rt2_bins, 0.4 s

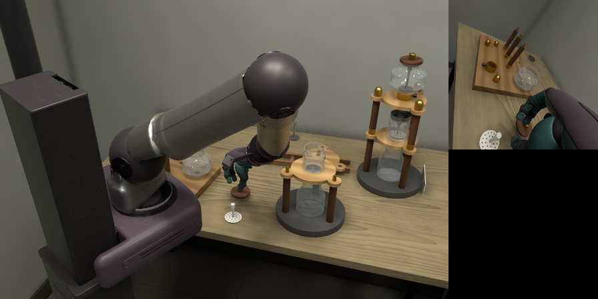R 361 35 126, 2 13 -99, 20 97 13, 25, tips 15 26 124, 23 67 125, 6 67 125, -10 40 67, -21 39 59. Base. Camera -327 -701 848, 56 64 -52, 74 -68 -3

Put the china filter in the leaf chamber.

0 126 129 109 128 128 128 187 128 128 128 128 128 128 128 128 128 128 128 128 128 128 128 128 128 128
